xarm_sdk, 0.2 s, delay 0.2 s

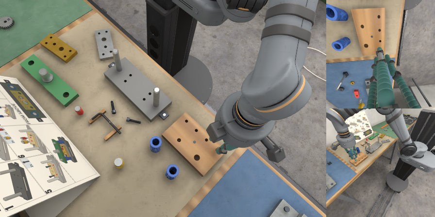R 423 -411 967, 1 -1 -100, -62 78 -1, 28. Base. Camera 407 -648 1564, -24 31 -92, 71 70 5
arm.set_servo_cartesian([423.0, -410.6, 966.6, -179.4, -0.1, -141.5])
arm.set_gripper_position(185)
base.move(0.0, 0.0, 0.0)

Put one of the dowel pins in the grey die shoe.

arm.set_servo_cartesian([432.7, -409.4, 951.5, -180.3, 0.1, -141.5])
